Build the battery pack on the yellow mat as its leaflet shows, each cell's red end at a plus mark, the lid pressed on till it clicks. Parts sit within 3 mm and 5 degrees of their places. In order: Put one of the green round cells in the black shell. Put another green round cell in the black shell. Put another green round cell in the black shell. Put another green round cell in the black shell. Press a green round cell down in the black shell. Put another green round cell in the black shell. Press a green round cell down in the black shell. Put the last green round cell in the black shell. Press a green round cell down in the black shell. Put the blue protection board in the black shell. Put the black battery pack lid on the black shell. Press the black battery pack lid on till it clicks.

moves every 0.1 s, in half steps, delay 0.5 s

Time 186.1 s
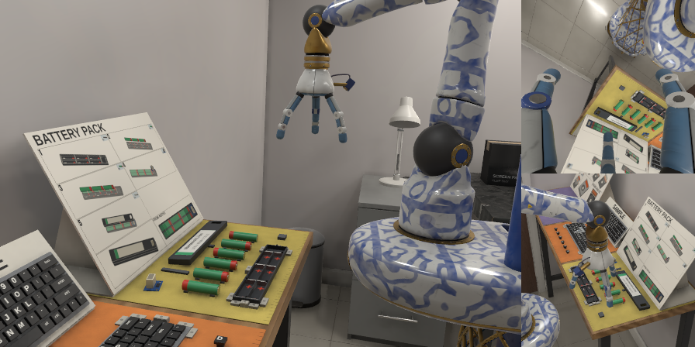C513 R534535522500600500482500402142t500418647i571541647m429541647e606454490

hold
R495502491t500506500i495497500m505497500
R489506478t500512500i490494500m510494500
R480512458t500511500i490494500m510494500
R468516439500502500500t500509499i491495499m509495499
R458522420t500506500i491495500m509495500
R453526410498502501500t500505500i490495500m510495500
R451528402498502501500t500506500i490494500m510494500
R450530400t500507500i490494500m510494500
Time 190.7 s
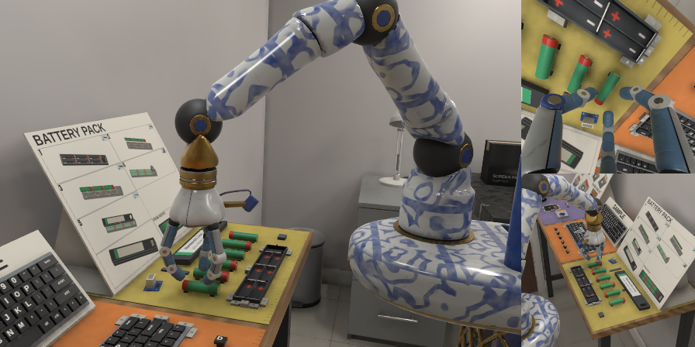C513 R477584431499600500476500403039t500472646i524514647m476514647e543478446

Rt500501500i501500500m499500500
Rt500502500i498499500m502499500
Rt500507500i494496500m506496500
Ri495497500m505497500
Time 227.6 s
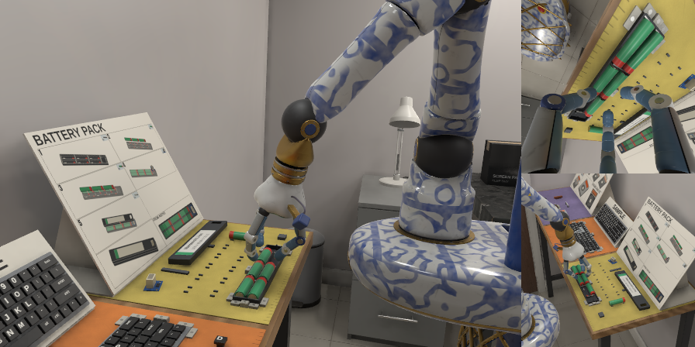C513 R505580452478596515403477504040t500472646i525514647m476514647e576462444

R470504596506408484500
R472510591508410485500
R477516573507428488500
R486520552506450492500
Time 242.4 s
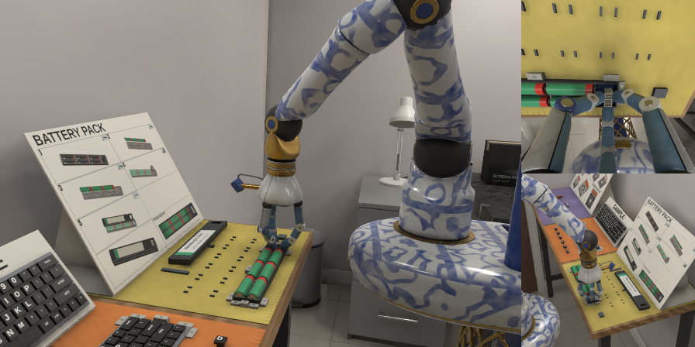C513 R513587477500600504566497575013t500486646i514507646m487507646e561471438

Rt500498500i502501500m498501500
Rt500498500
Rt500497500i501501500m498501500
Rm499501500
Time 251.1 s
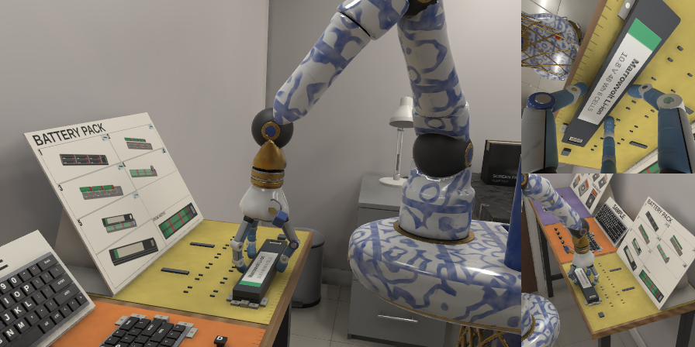C513 R503587453494600501403494523070t500455647i536523647m464522646e562464450

hold
R500484500
R500470500
R502470499
R508478500499500498500
R523488493500500494500
R539500491499500490500
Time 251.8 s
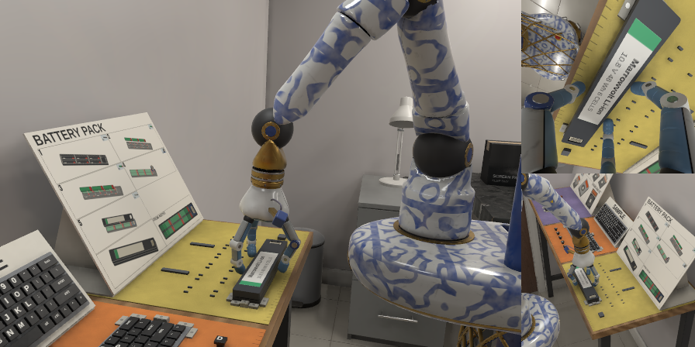C513 R503587453494600501403494523075t500454647i539523646m461523646e562464450

R535510490500500492500
R522516496498502494500
R510518497
R504516499
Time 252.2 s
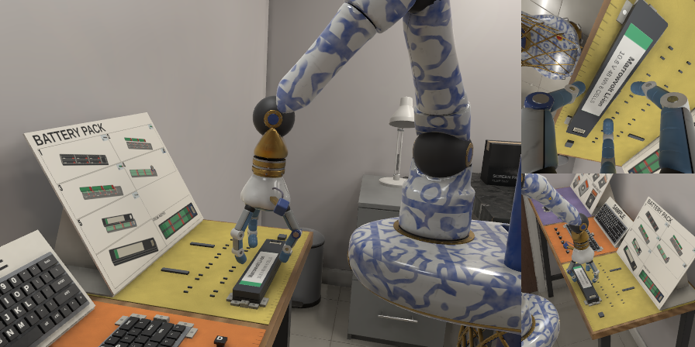C513 R504581452494600501403494523075t500454647i539523646m461523646e566462452

R502514499
R502518499m500500501
R502520499
R502522499
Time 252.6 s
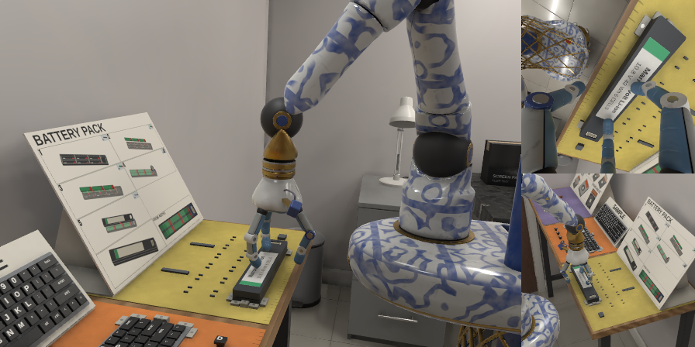C513 R511584451500600500403500524075t500454647i539523646m461523646e566462452

Ri501501502
Rm500501503
hold
hold
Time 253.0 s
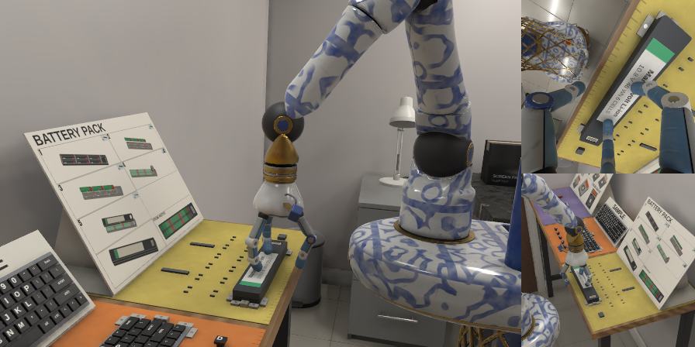C513 R511585451498600500403499524075t500454647i539522645m460522645e566462451

R502524501i502501503
R502528501
R502532499m500502503
R502534499i502502503
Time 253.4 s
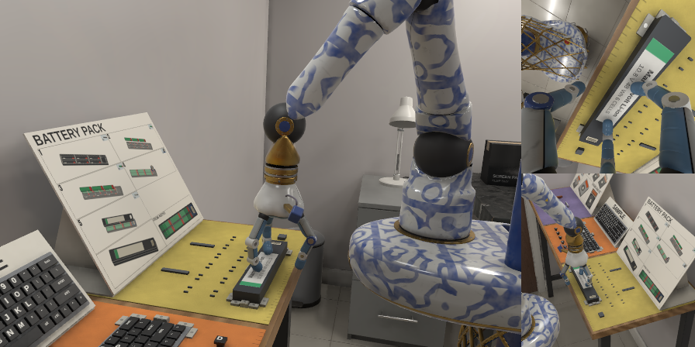C513 R510585451497600500403497524075t500454647i539522645m460522645e566462451

R502536499
Ri502503503m500503504
R504538499
Ri502504503m500504504
hold
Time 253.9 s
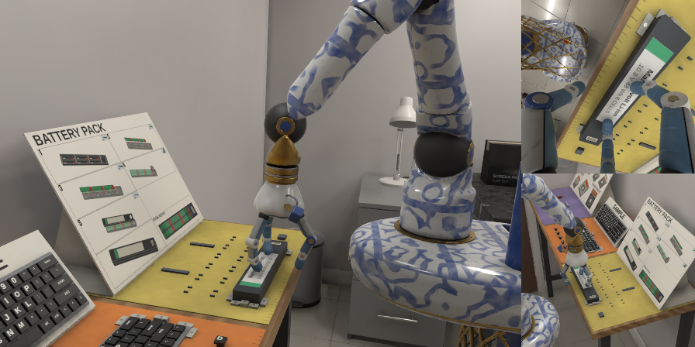C513 R510585451497600500403497524074t500454647i539521646m460522645e566462451

Ri502504504
R502534499m500504505
R502522499
R502504499t500498500i505506503m498506504
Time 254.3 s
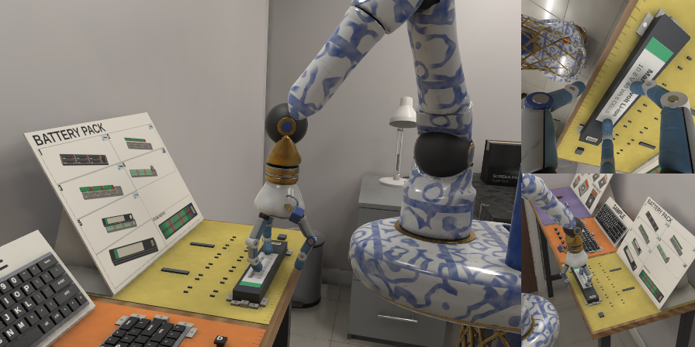C513 R510585451496600501403496524074t500454647i539522646m460522645e566462451

R502472499t500492500i512509502m491509503
R504440499t500487500i519512500m483512500
R514420498t500485500i514507498m485507498
R522422496i506502498m492502497
R533428491i501498498m497499498
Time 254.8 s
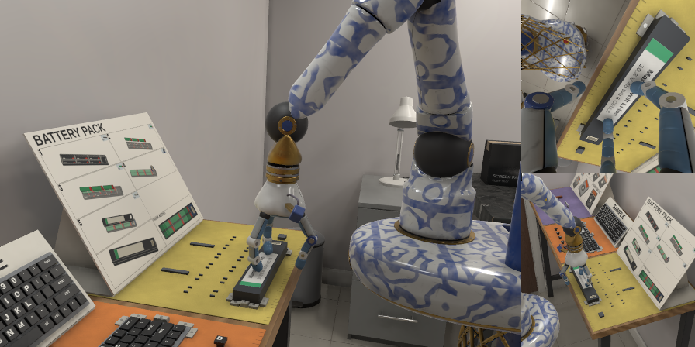C513 R511584450497600501403497524075t500454647i538523648m461523649e567462452

R542434488
R541450490m500499499
R529470494
R513488496
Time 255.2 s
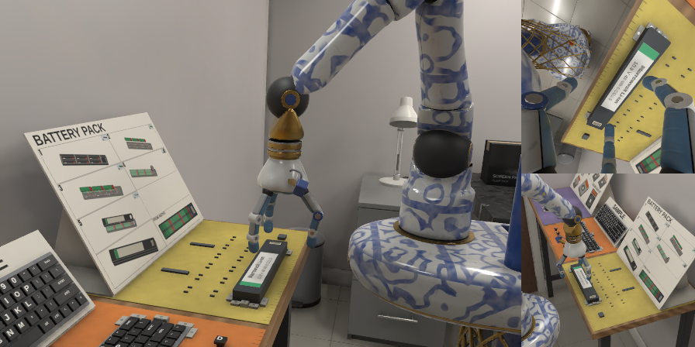C513 R513570450499600500403499524110t500439647i555533648m446533648e576456461

R506496498
hold
R500500500
hold
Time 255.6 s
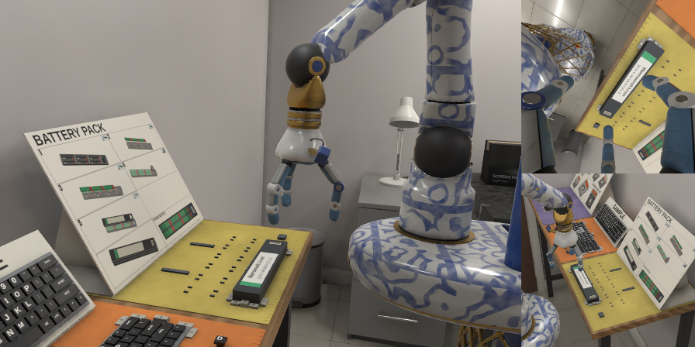C513 R521559448499600500403499524110t500437647i555531647m446532647e585453474

hold
hold
hold
hold
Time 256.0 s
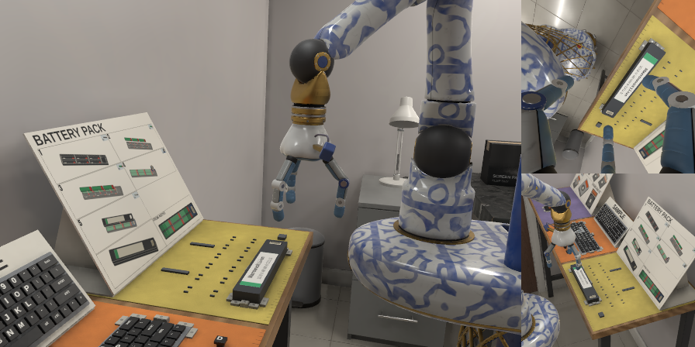C513 R522558448499600500403499524110t500437647i555531647m446532647e586453475

hold
hold
hold
hold
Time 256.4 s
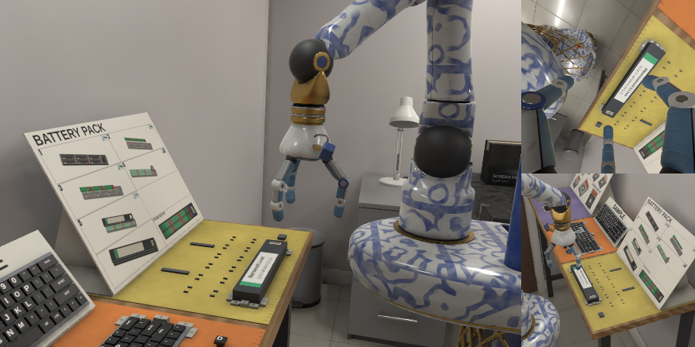C513 R522558448500600500403500524110t500437647i555531647m446532647e586453475

hold
hold
hold
hold
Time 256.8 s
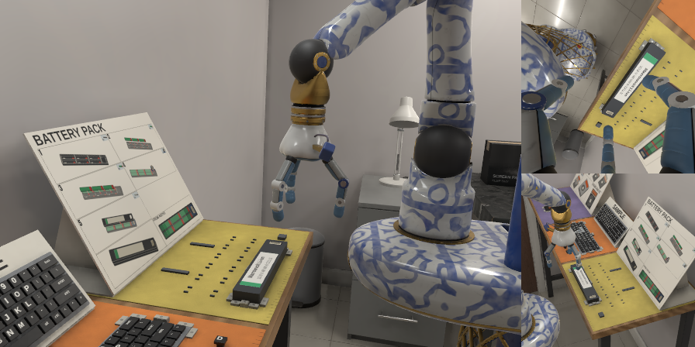C513 R522558448500600500403500524110t500437647i555531647m446532647e585453475

done
